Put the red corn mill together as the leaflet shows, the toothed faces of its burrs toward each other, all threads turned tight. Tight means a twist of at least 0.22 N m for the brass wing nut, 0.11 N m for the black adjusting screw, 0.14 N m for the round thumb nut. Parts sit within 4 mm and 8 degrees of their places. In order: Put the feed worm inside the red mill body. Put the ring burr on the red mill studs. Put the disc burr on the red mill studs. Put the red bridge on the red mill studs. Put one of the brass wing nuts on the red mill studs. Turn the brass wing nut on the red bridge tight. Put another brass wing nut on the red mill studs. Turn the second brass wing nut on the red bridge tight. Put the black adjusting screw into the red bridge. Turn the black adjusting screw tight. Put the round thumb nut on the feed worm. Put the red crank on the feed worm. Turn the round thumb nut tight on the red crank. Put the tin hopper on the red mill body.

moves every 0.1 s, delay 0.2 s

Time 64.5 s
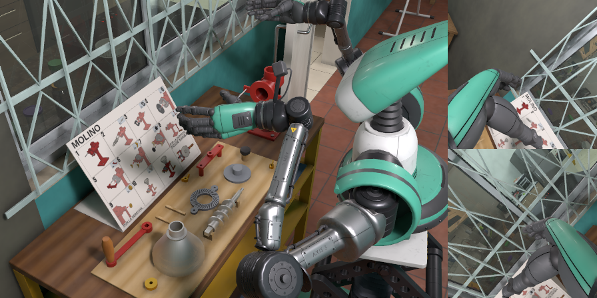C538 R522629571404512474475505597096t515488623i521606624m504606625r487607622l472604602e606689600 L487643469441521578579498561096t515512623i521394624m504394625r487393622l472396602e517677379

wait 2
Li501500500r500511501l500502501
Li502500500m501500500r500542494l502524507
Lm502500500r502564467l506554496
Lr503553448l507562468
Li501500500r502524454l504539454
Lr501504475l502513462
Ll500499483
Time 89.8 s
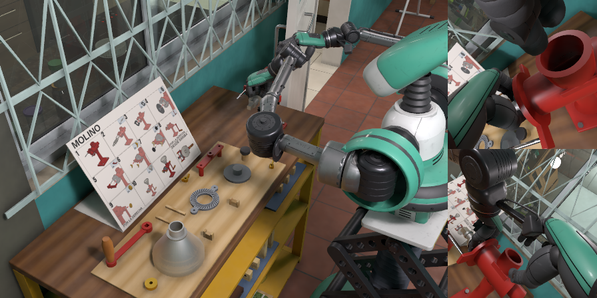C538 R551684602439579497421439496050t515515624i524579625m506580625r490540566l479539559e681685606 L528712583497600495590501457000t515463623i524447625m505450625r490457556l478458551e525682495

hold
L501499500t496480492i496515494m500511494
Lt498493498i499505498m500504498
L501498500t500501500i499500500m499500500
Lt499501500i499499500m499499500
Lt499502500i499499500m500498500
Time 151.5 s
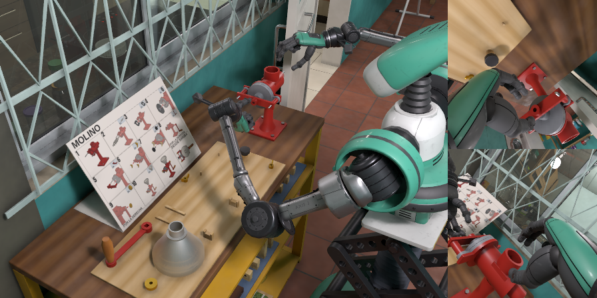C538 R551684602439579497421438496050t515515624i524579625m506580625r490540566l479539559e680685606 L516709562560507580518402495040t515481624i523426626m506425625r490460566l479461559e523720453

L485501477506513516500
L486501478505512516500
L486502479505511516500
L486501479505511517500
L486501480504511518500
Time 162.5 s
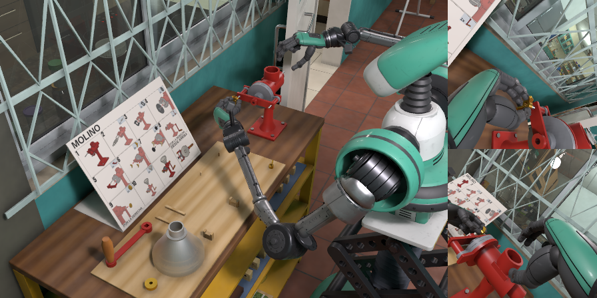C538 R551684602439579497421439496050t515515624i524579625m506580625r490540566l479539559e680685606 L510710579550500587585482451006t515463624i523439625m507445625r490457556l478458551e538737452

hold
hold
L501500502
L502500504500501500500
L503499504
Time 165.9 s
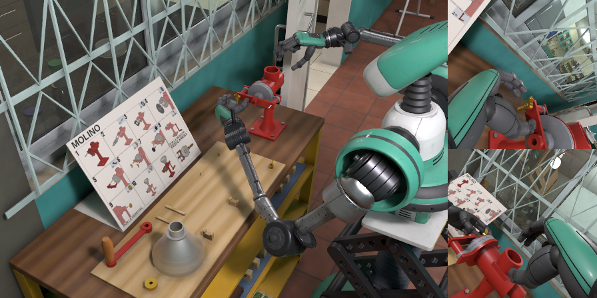C538 R551684602439579497421438496050t515515624i524579625m506580625r490540566l479539559e680685606 L510710581551500586585482450050t515486624i523420625m506420625r490461564l478461559e537736454

L489498502r500500501
L494504501r500500501
L497509500
L498513501
L495512503
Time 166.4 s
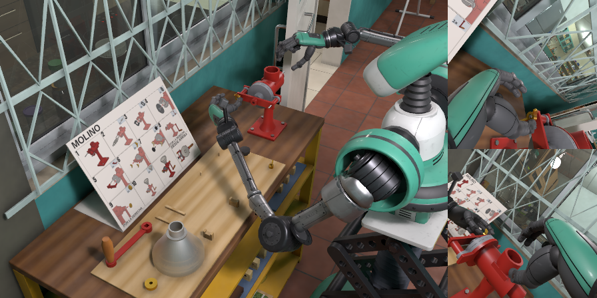C538 R551684602439579497421439496050t515515624i524579625m506580625r490540566l479539559e680685606 L505711582552500586584483449050t515486624i523420625m506420625r490460566l478461559e535734455

L492508505
L489505506
L487501507t499496500
L487498507t499494500
L489493506
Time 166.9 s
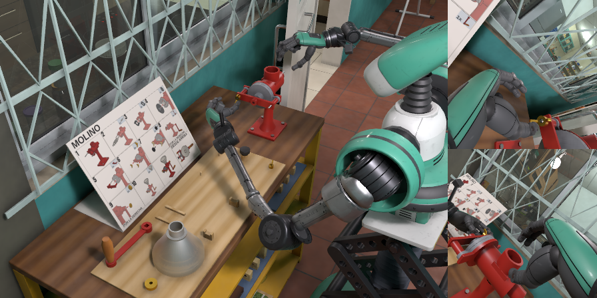C538 R551684602439579497421438496050t515515624i524579625m506580625r490540566l479539559e680685606 L502715584552500585584482449054t515490624i523420625m506420625r490460566l478461559e535734458

L492489504t501493499
L496486502
L499486501t503496500
L503487499
L506487497t504500501
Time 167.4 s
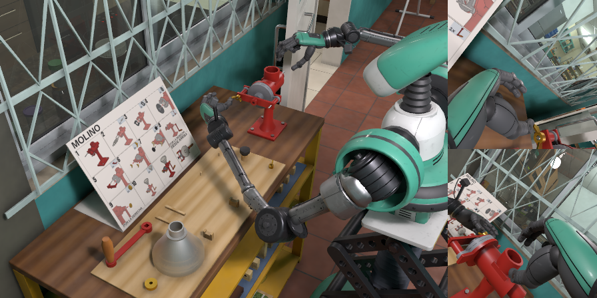C538 R551684602439579497421439496050t515515624i524579625m506580625r490540566l479539559e680685606 L498709586552500586584483449046t513482624i523420625m506420625r490460566l478461559e533731461

L510490495e498500492
L512494494t504504500e500501491
L513498494t503506500e502504491
L513502494t502507500e504505492
L512507495t500508501
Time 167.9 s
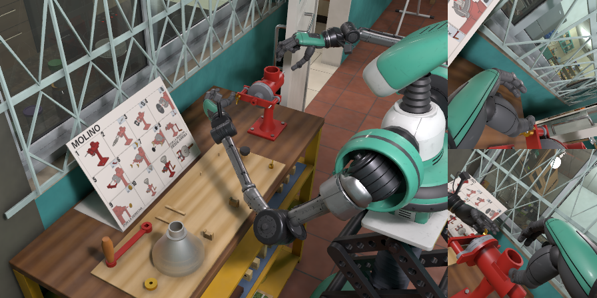C538 R551684602439579497421439496050t515515624i524579625m506580625r490540566l479539559e680685606 L503706584551500586584483449045t517480624i523420625m506420625r490460566l478461559e532731458

L509510496t499508501
L506513497t498508500
L502515499t496507500
L498514501t495505500
L494513503t494502500
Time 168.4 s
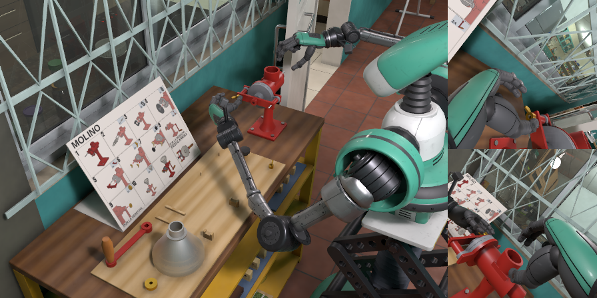C538 R551684602439579497421438496050t515515624i524579625m506580625r490540566l479539559e680685606 L506710582552500586584482449053t520488624i523420625m506420625r490460566l478461559e535734455

L490511505t494499500
L488507506t494496499
L488502507t495494499
L488497507t497492499
L490493506t499491500
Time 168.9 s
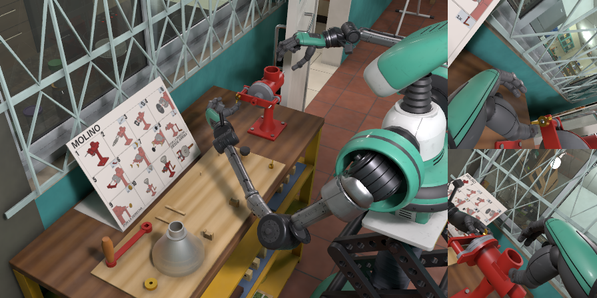C538 R551684602439579497421438496050t515515624i524579625m506580625r490540566l479539559e680685606 L501714585552500585584483449056t512492624i523420625m506420625r490460566l478461559e534733457

L492490504t501491500
L495487502t503492500
L498486501t505494500
L502485499t505496501
L506487497t506499501
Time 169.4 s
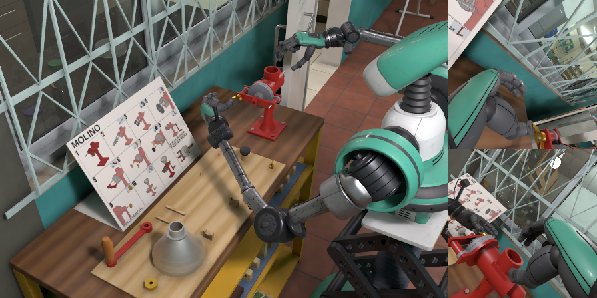C538 R551684602439579497421439496050t515515624i524579625m506580625r490540566l479539559e680685606 L498710587552501586584483449047t510483624i523420625m506420625r490460566l478461559e532730460

L510491495t506502501
L512494494t505504501
L513498494t504505500
L513502494t502507500
L511507495t500508500
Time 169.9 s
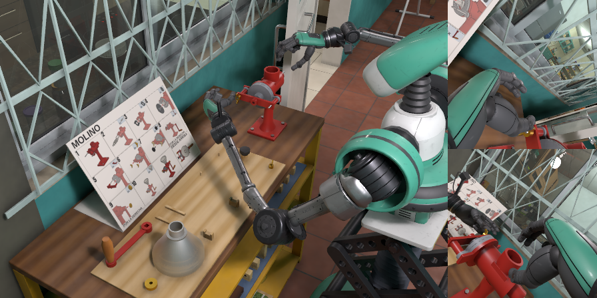C538 R551684602439579497421439496050t515515624i524579625m506580625r490540566l479539559e680685606 L503706584551500586584483449044t518480624i523420625m506420625r490460566l478461559e532731458

L509510496t499509500
L505512498t498509500
L502513500t496508500
L500509500t494506500
L500506500
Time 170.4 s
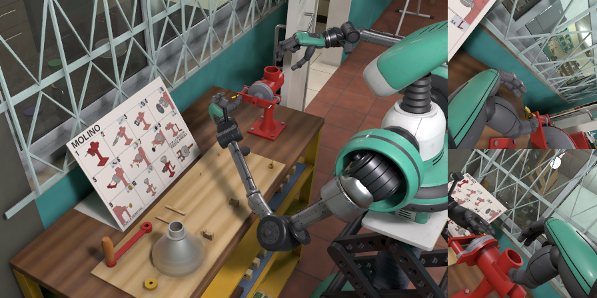C538 R551684602439579497421438496050t515515624i524579625m506580625r490540566l479539559e680685606 L506710583552500586584482449052t520488624i523420625m506420625r490460566l478461559e534733455

Lt493501500
Lt494498500
L499502500t494497500
Lt495496500
Lt495495500
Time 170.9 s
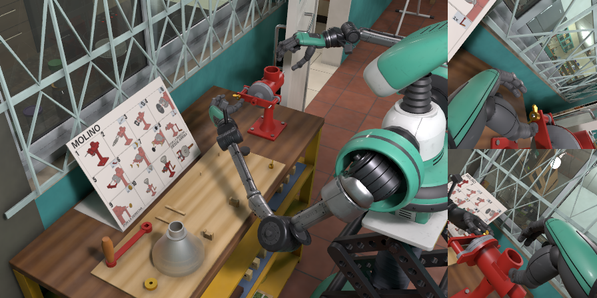C538 R551684602439579497421438496050t515515624i524579625m506580625r490540566l479539559e680685606 L506711583552500586584482449055t515491624i523420625m506420625r490460566l478461559e535734455

L499501500t496495500
L498505501t497494500
L496509502
L492509504t498494499
L489506506e495495505
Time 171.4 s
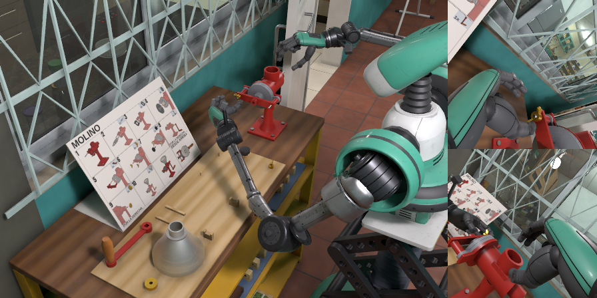C538 R551684602439579497421438496050t515515624i524579625m506580625r490540566l479539559e680685606 L505713583552500586584482449052t513488625i523420625m506420625r490460566l478461559e535734455

L488501507t500494499
L488497506t502495500
L490492506t504496500
L493488505t505498500
L497486503t505501500
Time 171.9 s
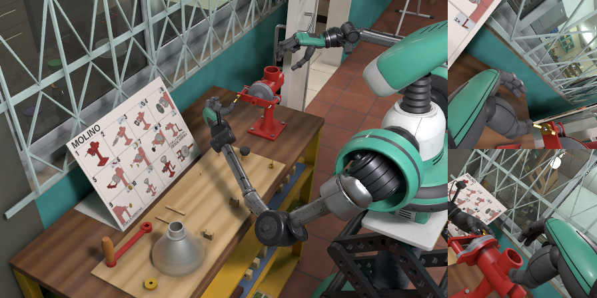C538 R551684602439579497421439496050t515515624i524579625m506580625r490540566l479539559e680685606 L499714586552500586584483449046t511482624i523420625m506420625r490460566l478461559e532731459

L499487500t502503500
L502488498t501504500
L505489497
L508490495
L511493494
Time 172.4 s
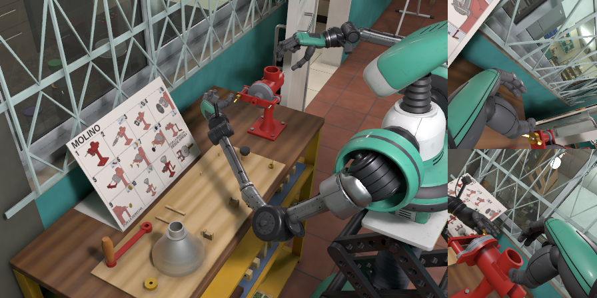C538 R551684602439579497421439496050t515515624i524579625m506580625r490540566l479539559e680685606 L500707586552501586584482449049t515485624i523420625m506420625r490460566l478461559e531730460

L512498494
L512502494
L510506494
L509510495t498504501
L506512497
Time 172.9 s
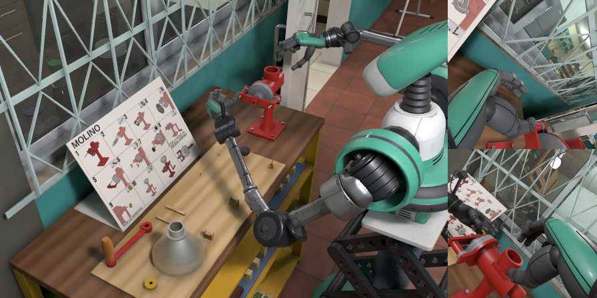C538 R551684602439579497421439496050t515515624i524579625m506580625r490540566l479539559e680685606 L504707583551501586584482450047t517482624i523420625m506420625r490460566l478461559e532732456

L503514499t496506501
L499515502t495505500
L495514504t494503500
L491511506t494500499
L488507506t494497499
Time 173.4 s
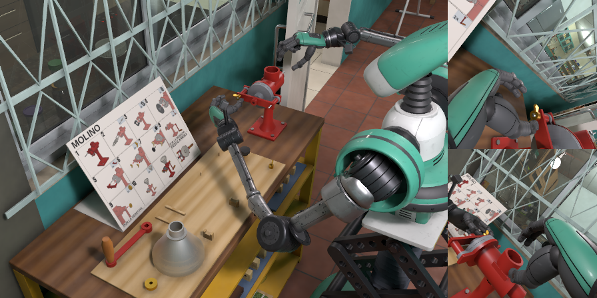C538 R551684602439579497421438496050t515515624i524579625m506580625r490540566l479539559e680685606 L505713583552500586584482449055t516491625i523420625m506420625r490460566l478461559e534733455

L488502506t496495499
L488498506t498493500
L490493506t501493500
L491489505t502492500
L495487503t504493500
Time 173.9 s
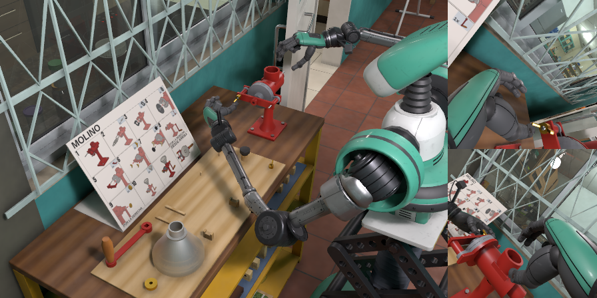C538 R551684602439579497421439496050t515515624i524579625m506580625r490540566l479539559e680685606 L500713587552500585584482449052t510488624i523420625m506420625r490460566l478461559e532731459

L498486501t505494500e494493501
L503486499t506496500
L506487497t506499501
L510490495
L511493494t504504501
